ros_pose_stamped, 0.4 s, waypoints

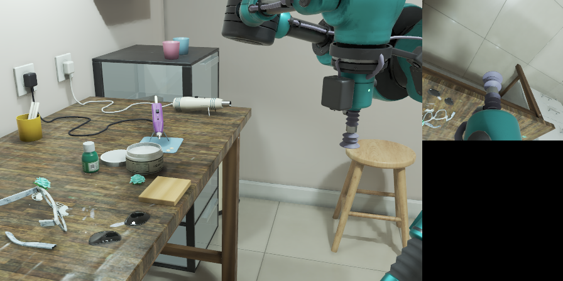R 396 50 207, 0 0 -100, 0 100 0, 40. Camera 807 424 406, -46 -82 -34, -87 49 0
pose: {position: {x: 0.3963, y: 0.0503, z: 0.2074}, orientation: {x: 0.000, y: 1.000, z: 0.000, w: 0.000}}
gripper: {position: 0.0400}

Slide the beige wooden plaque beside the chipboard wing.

pose: {position: {x: 0.3996, y: 0.0334, z: 0.2023}, orientation: {x: 0.039, y: 0.999, z: 0.000, w: 0.000}}
